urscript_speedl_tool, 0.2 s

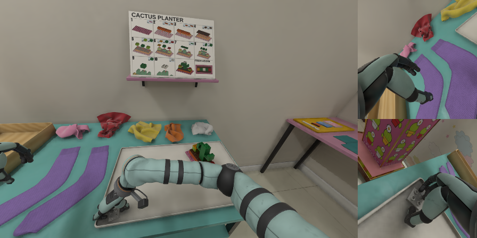R -189 499 182, 0 100 1, -91 0 -41, 23, tips 13 15 91, 13 64 91, 5 37 62. L -425 314 213, 0 100 0, 33 0 -95, 53, tips 13 -6 104, 18 -72 106, 3 -72 105. Base. Head -15 18. Camera 501, 3 51 86, 100 -6 0

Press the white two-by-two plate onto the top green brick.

speedl(in_tool([0.001, 0.001, 0.005, 0.00, 0.00, 0.00]), a=5) # right
rq_move(181) # right
set_thumb([0.005, 0.000, 0.000]) # right
set_index([0.000, 0.000, 0.000]) # right
set_middle([0.000, 0.000, 0.000]) # right
speedl(in_tool([0.001, 0.002, -0.001, 0.00, 0.00, 0.00]), a=5) # left
rq_move(87) # left
set_thumb([0.000, 0.000, 0.000]) # left
set_index([0.000, 0.000, 0.000]) # left
set_middle([0.000, 0.000, 0.000]) # left
set_base([0.000, 0.000, 0.00])
set_head([0.00, 0.00])
